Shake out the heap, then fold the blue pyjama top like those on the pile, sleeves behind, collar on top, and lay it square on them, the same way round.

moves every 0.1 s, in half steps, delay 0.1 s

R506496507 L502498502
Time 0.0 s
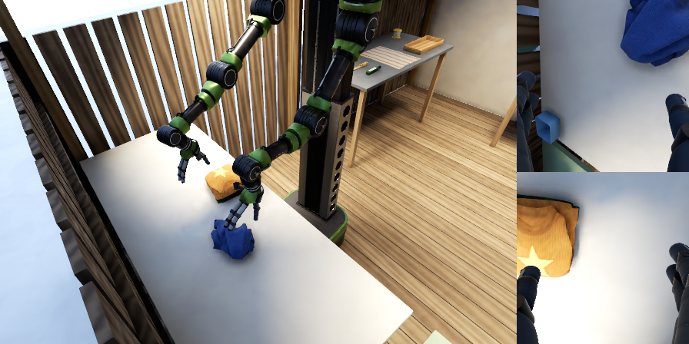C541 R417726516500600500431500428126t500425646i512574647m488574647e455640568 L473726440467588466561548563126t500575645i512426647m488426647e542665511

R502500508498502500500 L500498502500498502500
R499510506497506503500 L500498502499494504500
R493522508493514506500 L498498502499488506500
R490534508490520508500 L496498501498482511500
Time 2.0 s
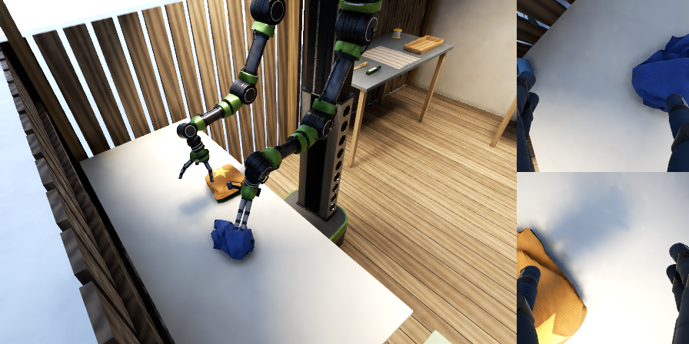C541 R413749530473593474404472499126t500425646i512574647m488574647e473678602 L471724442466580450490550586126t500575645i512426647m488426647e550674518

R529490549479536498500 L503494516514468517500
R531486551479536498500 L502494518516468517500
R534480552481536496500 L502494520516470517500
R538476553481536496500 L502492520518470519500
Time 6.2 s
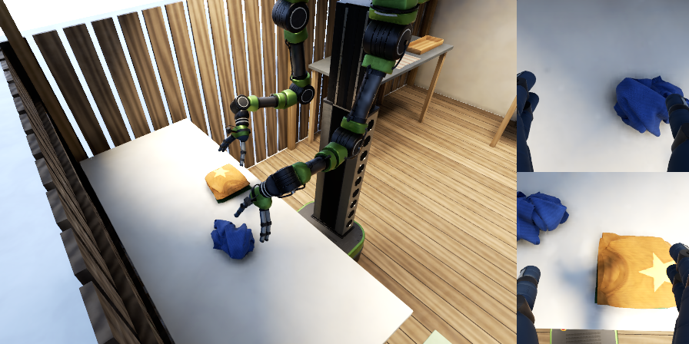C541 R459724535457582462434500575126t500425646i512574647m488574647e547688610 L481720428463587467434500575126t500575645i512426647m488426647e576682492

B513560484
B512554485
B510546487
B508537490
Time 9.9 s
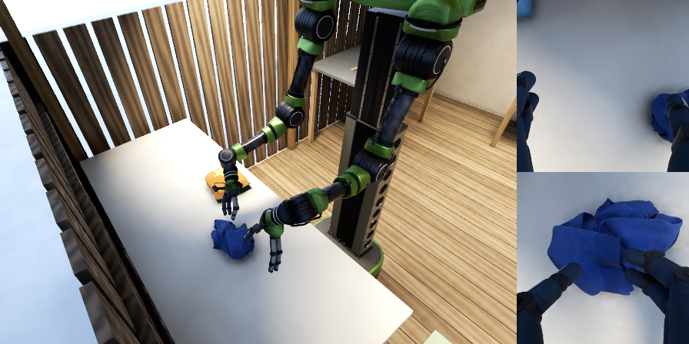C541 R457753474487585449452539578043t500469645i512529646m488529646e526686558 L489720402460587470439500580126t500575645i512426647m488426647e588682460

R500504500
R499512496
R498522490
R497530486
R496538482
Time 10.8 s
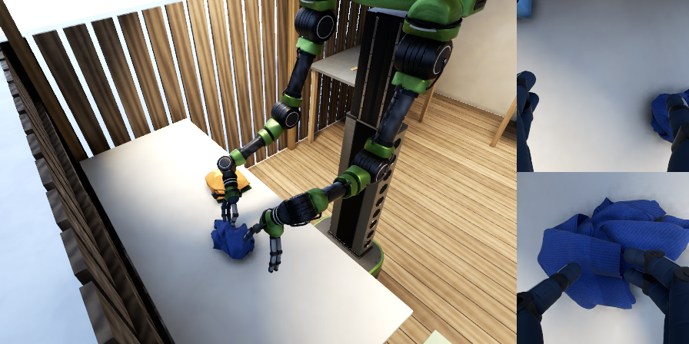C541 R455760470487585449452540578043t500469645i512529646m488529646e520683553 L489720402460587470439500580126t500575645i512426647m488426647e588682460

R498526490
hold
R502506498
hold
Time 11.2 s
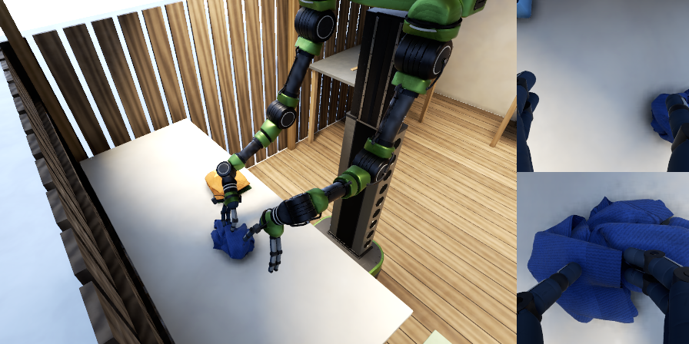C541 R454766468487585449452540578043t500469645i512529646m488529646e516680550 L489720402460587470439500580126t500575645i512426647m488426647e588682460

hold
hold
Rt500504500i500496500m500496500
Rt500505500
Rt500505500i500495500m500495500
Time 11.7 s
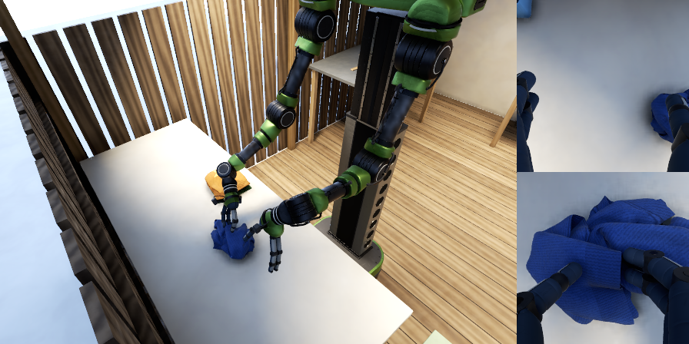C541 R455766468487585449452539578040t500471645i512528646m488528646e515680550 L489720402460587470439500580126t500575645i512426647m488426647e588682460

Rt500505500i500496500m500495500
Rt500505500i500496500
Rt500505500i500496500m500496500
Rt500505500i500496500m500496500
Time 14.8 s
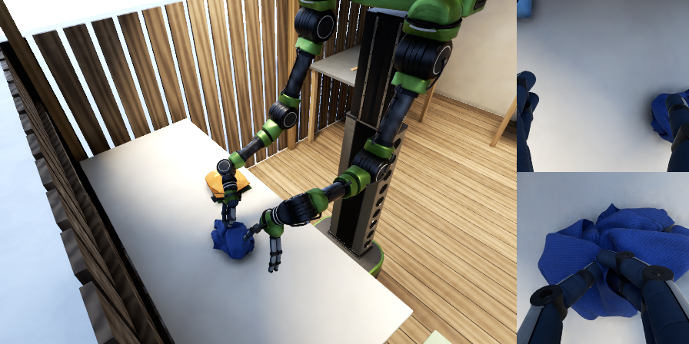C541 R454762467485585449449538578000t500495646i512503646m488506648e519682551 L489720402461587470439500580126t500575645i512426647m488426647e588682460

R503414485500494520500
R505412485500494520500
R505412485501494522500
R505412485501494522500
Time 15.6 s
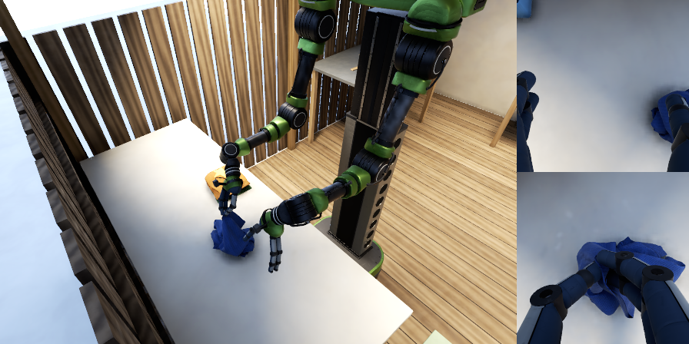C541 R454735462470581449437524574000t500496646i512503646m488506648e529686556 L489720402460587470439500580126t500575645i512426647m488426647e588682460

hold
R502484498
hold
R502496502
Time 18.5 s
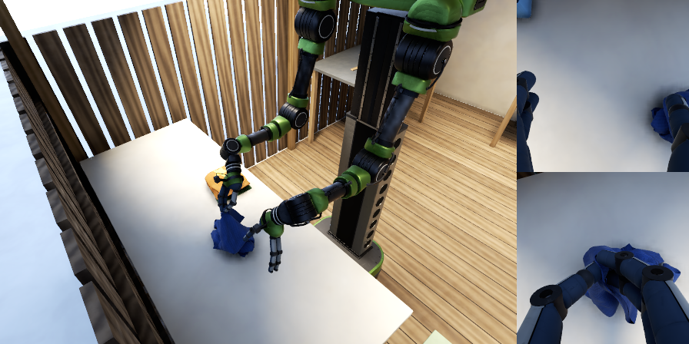C541 R455730460468579449436521574000t500496646i512503646m488506648e530686556 L489720402460587470439500580126t500575645i512426647m488426647e588682460

R499452488493498514500 L533484503491508514500
R501436484492498518500 L544480503488510519500
R500420480491498523500 L552476505487514523500
R499410478489496525500 L557472508484516528500
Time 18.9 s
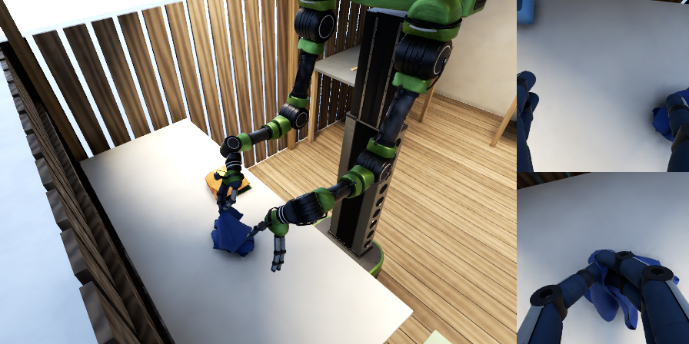C541 R454725459464576446434520572000t500496646i512503646m488506648e531686556 L492718402454583468442499582126t500575645i512426647m488426647e592684462

R499404476487496525500 L559468510484516530500
R499402478485496526500 L558468514482516532500
R499400478486498528500 L555466517482516532500
R502400479486498528500 L553466519480516531500
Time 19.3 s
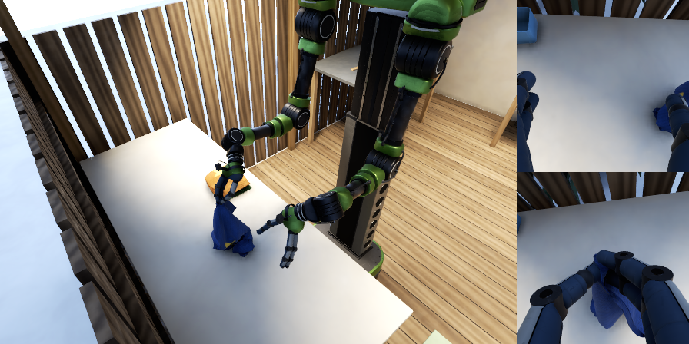C541 R454710455455567441430515570000t500496646i512502646m488506648e532687556 L500713403440572466449498586126t500575645i512426647m488426647e602687469

R502400481486498528500 L550464524480516531500
R502400483486496528500i500484491 L547464527482518530500
R502398483485498526500 L543464530484518532500
R505398485485498526500 L540464532487518534500
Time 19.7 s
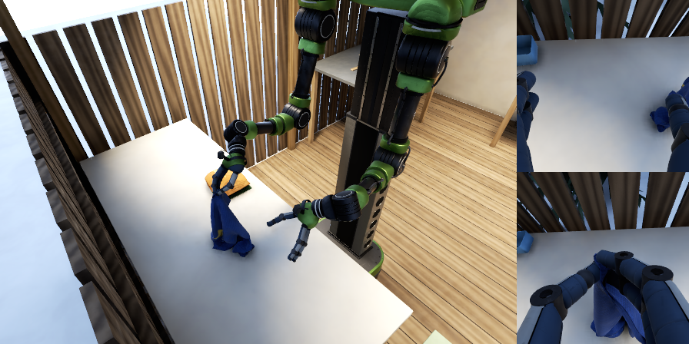C541 R453697452448557436428510569000t500496646i512502646m488506648e532687556 L507708406427559465456499590126t500575645i512426647m488426647e611689476

R505398485485500524500 L539464537491518533500
R507400486484500522500 L537464539491518533500
R505398487484500520500 L535462539493518532500
R505398487482500520500 L536462541493518532500
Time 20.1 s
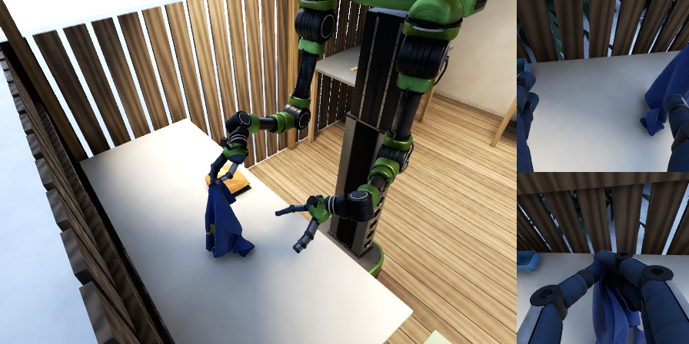C541 R454679449441543432426506567000t500496646i512502645m488506648e532686555 L514702412414542471467498594126t500575645i512426647m488426647e616690482

R505398487482500520500 L534460544493520532500
R507398486482502520500 L532460546493520532500
R508400488482502520500 L531462549493520532500
R508398490482502520500 L527460549493520532500
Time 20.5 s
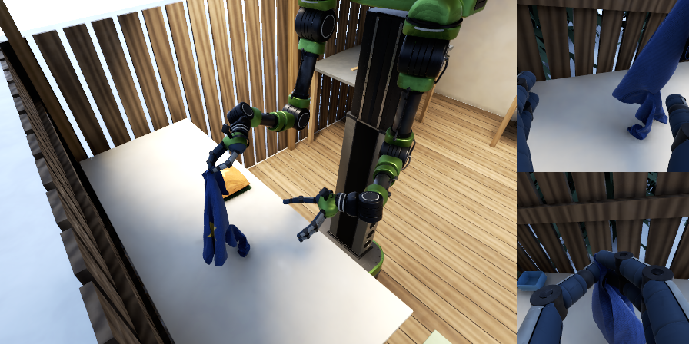C541 R454665446438532429426504567000t500496646i512502645m488506648e531686553 L518697417407527477476497597126t500575645i512426647m488426647e619690487

R508398490482500522500 L525460552493518532500
R508398490484500522500 L524458554493518532500
R509404492484500520500 L522460555495518532500
R507412494485500517500 L518464553494518528500
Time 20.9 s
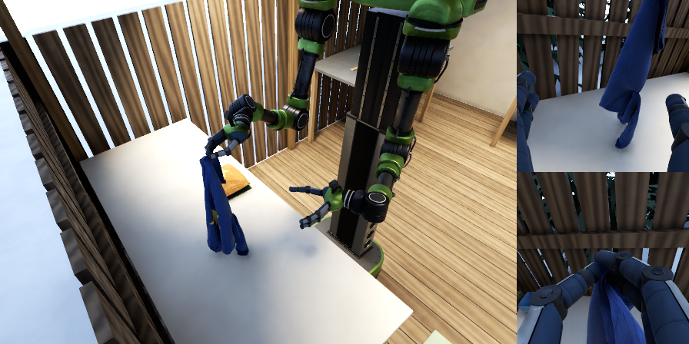C541 R455648444434517427426502567000t500496646i512502645m488506648e529685550 L522689426401508487487498599126t500575645i512426647m488426647e621689491

R507426496487500515500 L514470546495514524500
R505442497490500512500 L510476537496510519500
R504462499 L507484525
L503490514499504506500
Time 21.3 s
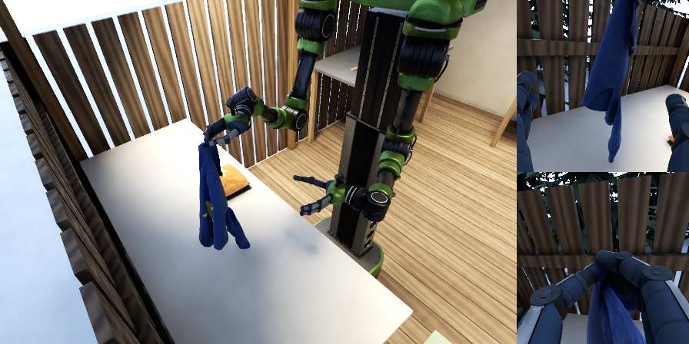C541 R456635443433506426426500567000t500496646i512502645m488506648e527683547 L525684434400494495495500600126t500575645i512426647m488426647e623689494

R502492502 L501496506
R502498502498500500500
hold
hold
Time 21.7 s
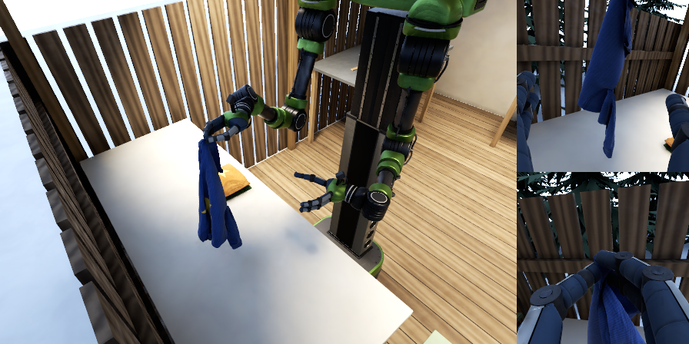C541 R456633442433504426426500567000t500496646i512502645m488506648e527683546 L525683435400491497497500600126t500575645i512426647m488426647e623689495

R503498503
Rt500525485
L501498504
R501496506
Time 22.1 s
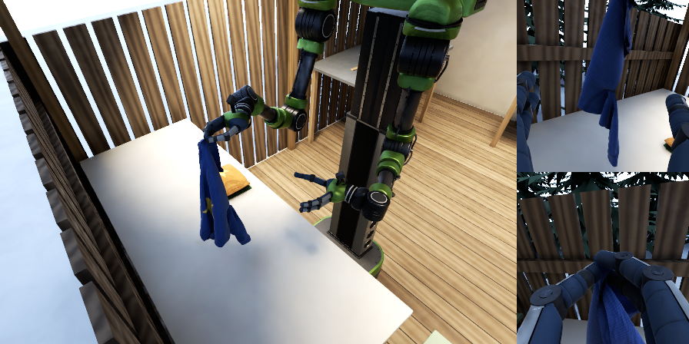C541 R456633442433504426426500567000t500496646i512502645m488506648e527683547 L525683435400491497497500600126t500575645i512426647m488426647e623689495

L501500504
L501500504
hold
hold
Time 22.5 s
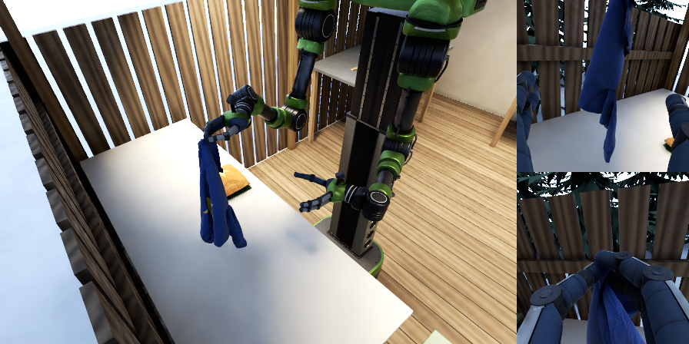C541 R456633443433504426426500567000t500496646i512502645m488506648e527683547 L525683435400491497497500600126t500575645i512426647m488426647e623689495

hold
hold
hold
hold
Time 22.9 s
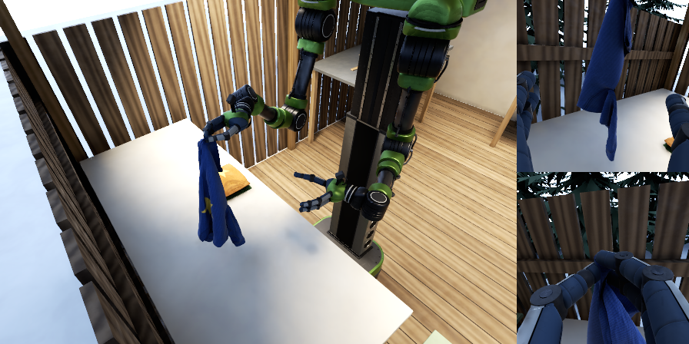C541 R456633443433504426426500567000t500496646i512502645m488506648e527683547 L525683435400491497497500600126t500575645i512426647m488426647e623689495

hold
hold
hold
hold
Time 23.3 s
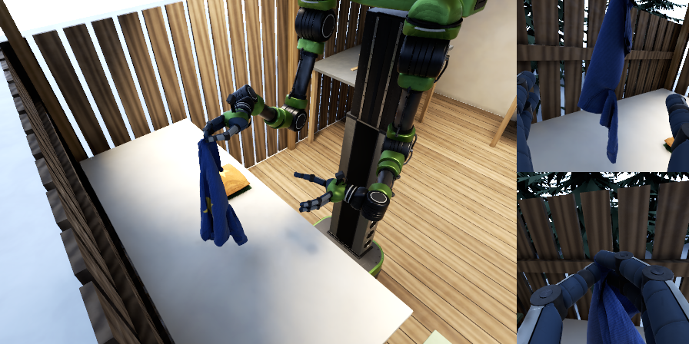C541 R456633443433504426426500567000t500496646i512502645m488506648e527683547 L525683435400491497497500600126t500575645i512426647m488426647e623689495

hold
hold
hold
hold
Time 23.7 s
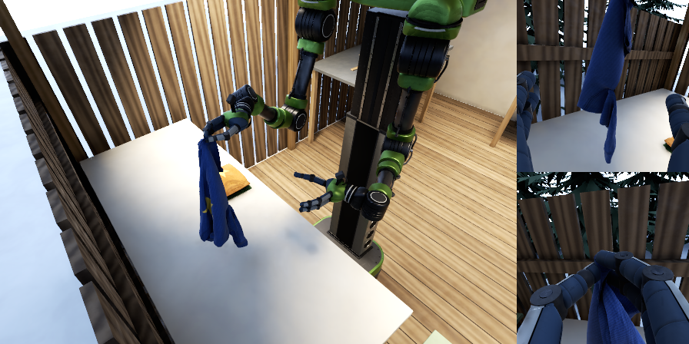C541 R456633443433504426426500567000t500496646i512502645m488506648e527683547 L525683435400491497497500600126t500575645i512426647m488426647e623689495

hold
hold
hold
hold
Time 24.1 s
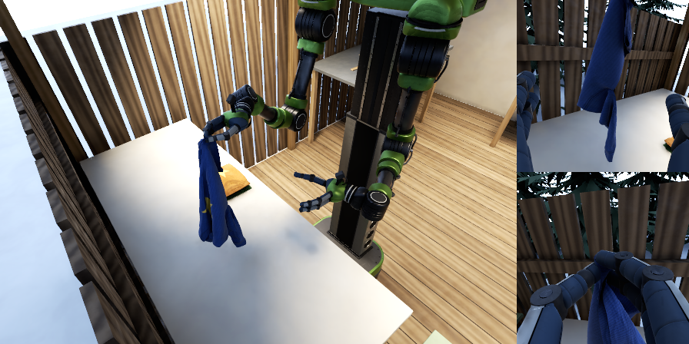C541 R456633443433504426426500567000t500496646i512502645m488506648e527683547 L525683435400491497497500600126t500575645i512426647m488426647e623689495

hold
hold
hold
hold
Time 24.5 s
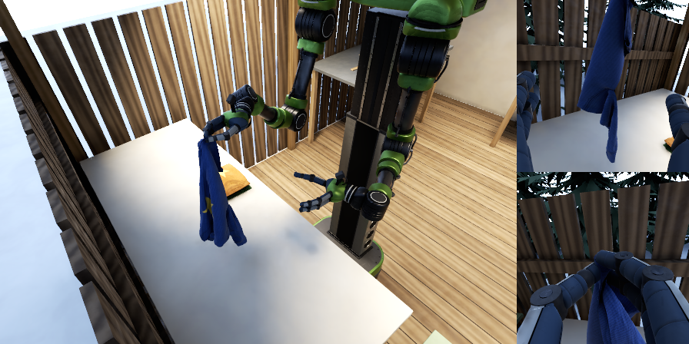C541 R456633443433504426426500567000t500496646i512502645m488506648e527683547 L525683435400491497497500600126t500575645i512426647m488426647e623689495

hold
hold
hold
hold
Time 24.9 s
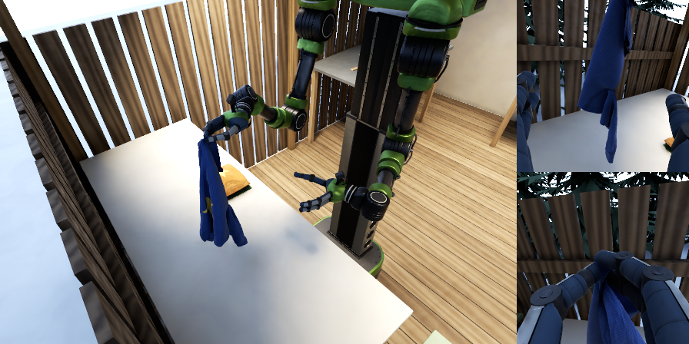C541 R456633443433504426426500567000t500496646i512502645m488506648e527683547 L525683435400491497497500600126t500575645i512426647m488426647e623689495

hold
hold
hold
hold
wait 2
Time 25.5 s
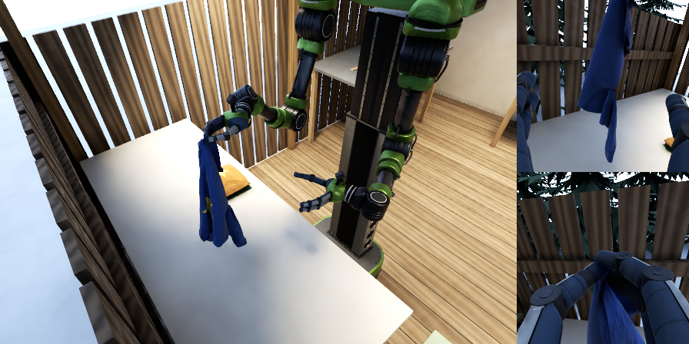C541 R456633443433504426426500567000t500496646i512502645m488506648e527683547 L525683435400491497497500600126t500575645i512426647m488426647e623689495

hold
hold
L492498512500498500500t500497500i500503500m500503500
L482498522498496502500t500489500i500511500m500511500
L465498536498492502500t500488500i500512500m500512500
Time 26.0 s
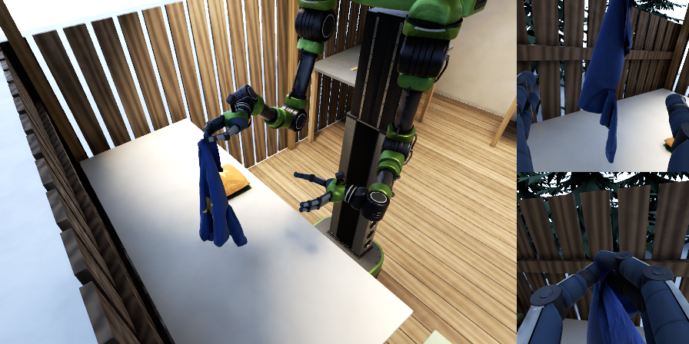C541 R456633443433504426426500567000t500496646i512502645m488506648e527683547 L525683435400491497497500600126t500575645i512426647m488426647e623689495

L451498547499488504500t500489500i500511500m500511500
L437498559499486504500t500489500i500511500m500511500
L428496567499484504500t500489500i500511500m500511500
L423496568499484504500t500489500i500511500m500511500
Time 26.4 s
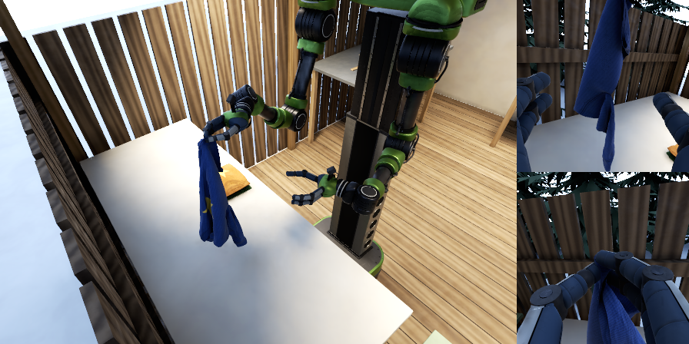C541 R456633443433504426426500567000t500496646i512502645m488506648e527683547 L518683441401490492492500600102t500560646i512441647m488441647e627688497

L421496568501484504500t500489500i500511500m500511500
L420494566501482504500t500489500i500511500m500511500
L418494567499482504500t500489500i500511500m500511500
L418494565499482504500t500495500i500504500m500504500
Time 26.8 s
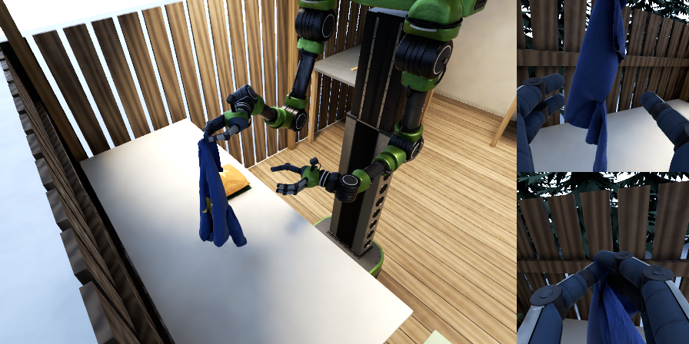C541 R456633443433504426426500567000t500496646i512502645m488506648e527683547 L505682451402488483483500599074t500546646i512455647m488455647e632688495

L415494563499480504500i500502500m500502500
L413492560498480502500t500495499i500504499m500504499
L410492558498478502500t500486497i500511498m500511498
L407490553498478502500t500496500i500503500m500503500
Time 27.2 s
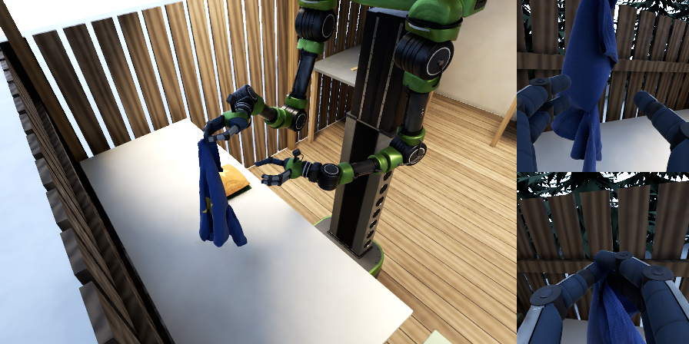C541 R456633443433504426426500567000t500496646i512502645m488506648e527683547 L492682460405485473472500596063t500540646i512461647m488461647e631689489

L406492549498478502500t500503501i500498501m500498501
L409492544498480502500t500507501
L416492539498482502500
L431492531500484502500i500499500m500499500
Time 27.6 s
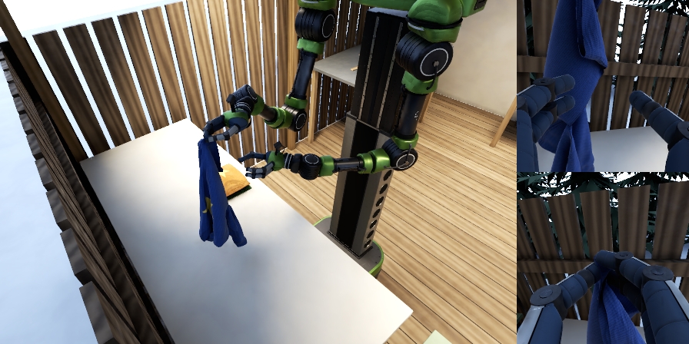C541 R456633443433504426426500567000t500496646i512502645m488506648e527683547 L477680467409484462461500592057t500537646i512463647m488463647e621690485

L448492524500488502500
L468494515
L486498509500496500500
R504498501
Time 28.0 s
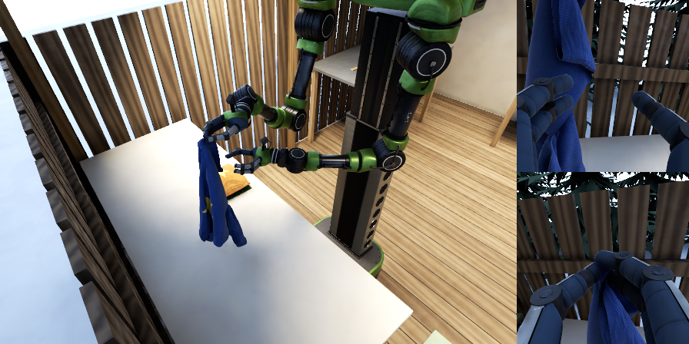C541 R456633443433504426426500567000t500496646i512502645m488506648e527683547 L468680471412483455454500589060t500539645i512462647m488462647e611690484

hold
hold
hold
hold
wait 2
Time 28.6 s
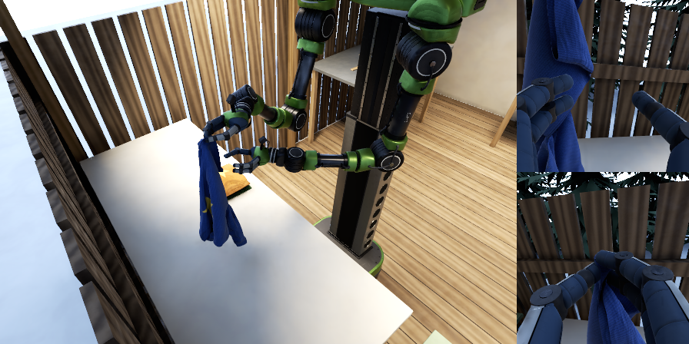C541 R456633443433504426426500567000t500496646i512502645m488506648e527683547 L467680472413483454454500589060t500539645i512462647m488462647e610690484

hold
L503492493500504500500t500498500i500503500m500503500
L502488483500506500500t500497500
L504480471500510500500t500489499i500509499m500509499
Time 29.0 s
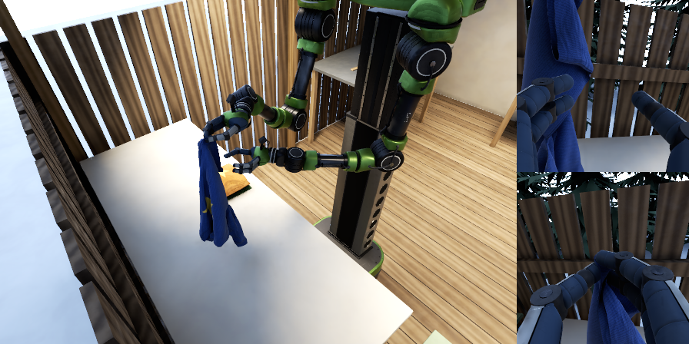C541 R456633443433504426426500567000t500496646i512502645m488506648e527683547 L467679471412483455454500589058t500538645i512463647m488463647e610690484

L503476458500514498500t500498500i500502500m500502500
L504470450502518498500t500490498i500509498m500509498
L504466442501520496500t500502500i500499500m500499500
L504466442501520496500
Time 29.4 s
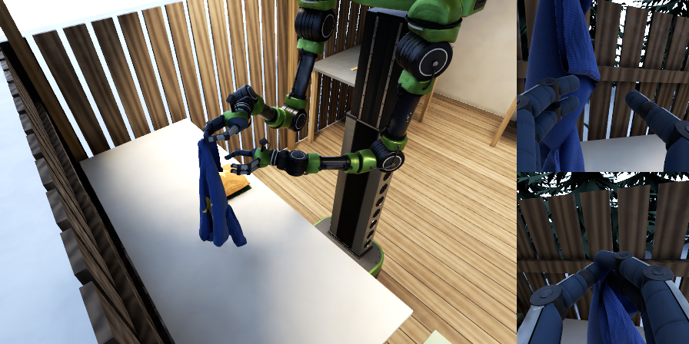C541 R456633443433504426426500567000t500496646i512502645m488506648e527683547 L467676465409484462461500592043t500530644i512470646m488470646e610690483

L504466444501520496500
L502472454502516498500t500502501
L503478465500512498500
L504486479500508500500
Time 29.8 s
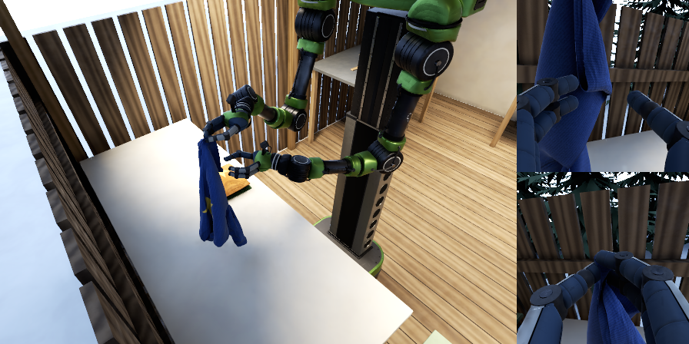C541 R456633443433504426426500567000t500496646i512502645m488506648e527683547 L467671457405486471471500596050t500534645i512467646m488467646e608689481

hold
hold
hold
hold
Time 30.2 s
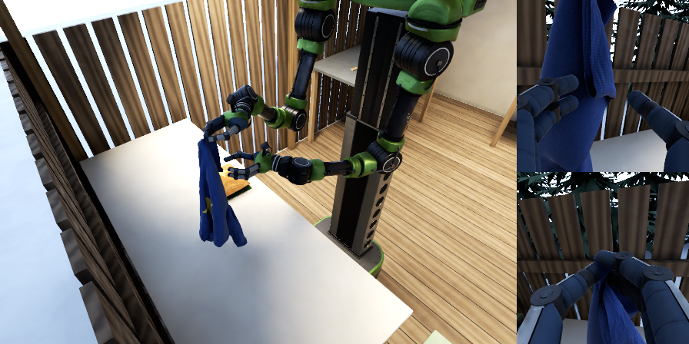C541 R456633443433504426426500567000t500496646i512502645m488506648e527683547 L467670455405486474473500596050t500534646i512467646m488467646e606689480

L494498499
L487496497
L476494493
L467494489
L463492488
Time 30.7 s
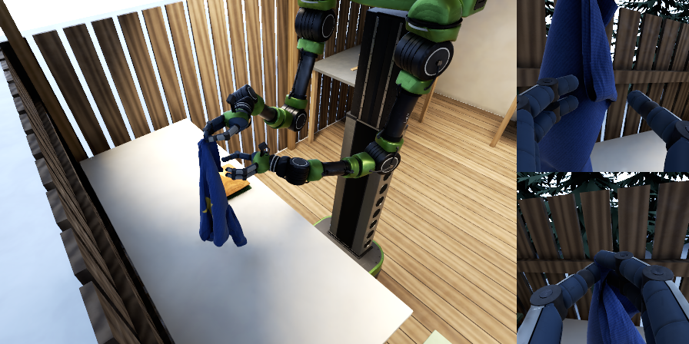C541 R456633443433504426426500567000t500496646i512502645m488506648e527683547 L465670454405486474473500596050t500534646i512467646m488467646e604689480

L460490486
L465492489
L472494492
L485496495
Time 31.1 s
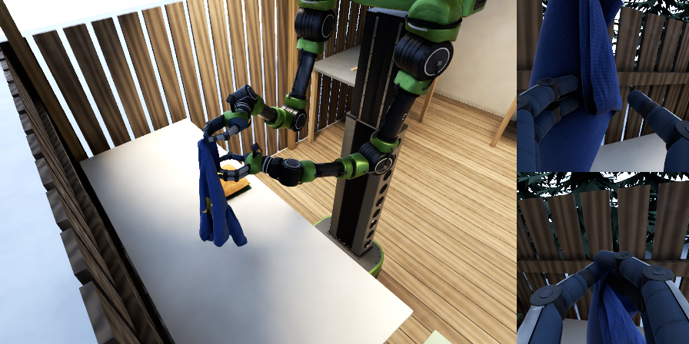C541 R456633443433504426426500567000t500496646i512502645m488506648e527683547 L458669452405486474473500596050t500534646i512467646m488467646e598688478

hold
L500498500
hold
hold
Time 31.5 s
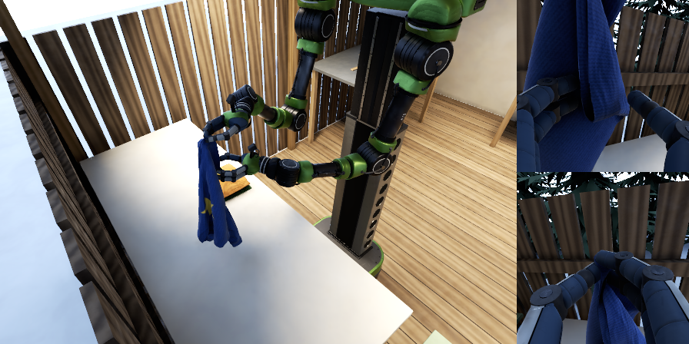C541 R456633443433504426426500567000t500496646i512502645m488506648e527683547 L457668451405486474473500596050t500534646i512467646m488467646e596687477

hold
hold
hold
hold
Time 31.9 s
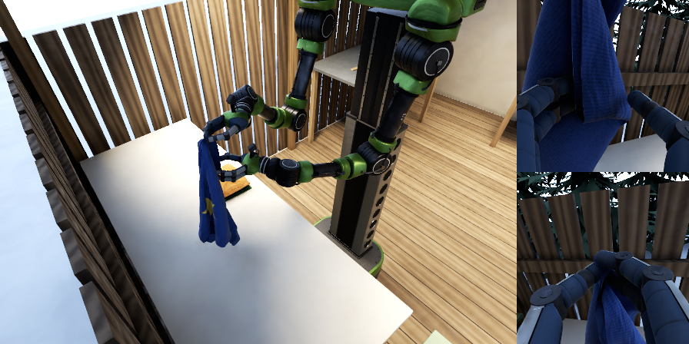C541 R456633443433504426426500567000t500496646i512502645m488506648e527683547 L457668451405486473473500596050t500534646i512467646m488467646e596687477

hold
hold
Lt500495500i500505500m500505500
hold
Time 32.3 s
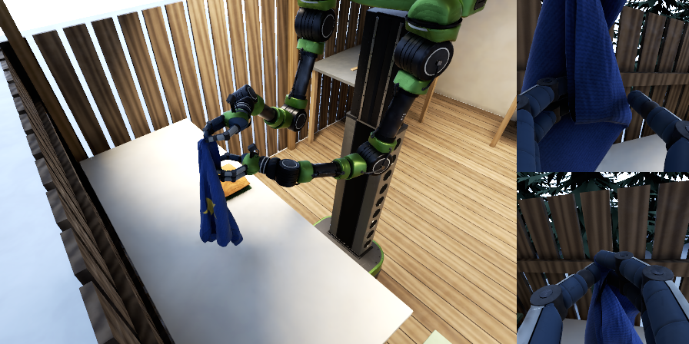C541 R456633443433504426426500567000t500496646i512502645m488506648e527683547 L457668451405486473473500596050t500534646i512467646m488467646e596687477

Lt500495500i500505500m500505500
Lt500494500i500505500m500505500
Lt500495500i500505500m500505500
Lt500494500i500505500m500505500
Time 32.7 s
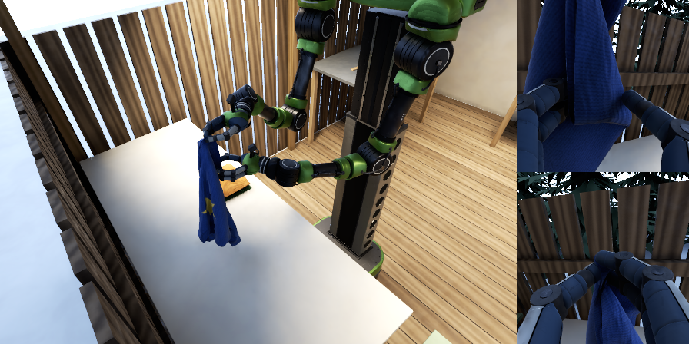C541 R456633443433504426426500567000t500496646i512502645m488506648e527683547 L457668451405486473473500596037t500527646i512474646m488474646e596687477

Lt500494500i500505500m500505500
Lt500494500i500505500m500505500
Lt500494500i500505500m500505500
Lt500494500i500505500m500505500
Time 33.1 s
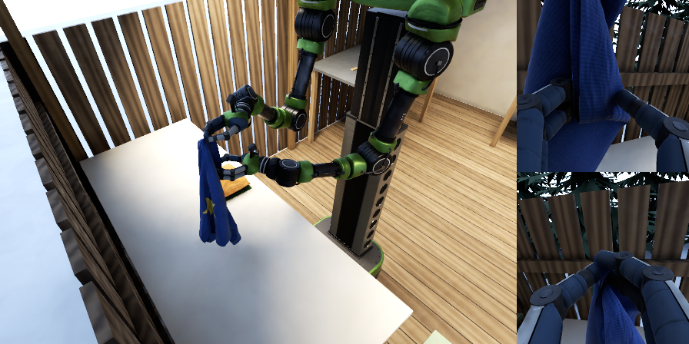C541 R456633443433504426426500567000t500496646i512502645m488506648e527683547 L457668451405486473473500596025t500521646i512479646m488479646e596687477

Lt500494500i500505500m500505500
Lt500494500i500505500m500505500
Lt500494500i500505500m500505500
Lt500494500i500505500m500505500
